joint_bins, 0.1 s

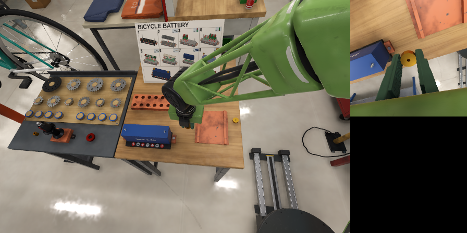R joints -4 33 107 0 41 -119, 805 50 131, -1 0 -100, -84 -55 0, 25. Torso joints 560. Camera 595 225 727, 41 -25 -88, -69 -71 -12

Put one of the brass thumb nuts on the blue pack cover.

125 131 120 128 133 103 41 128
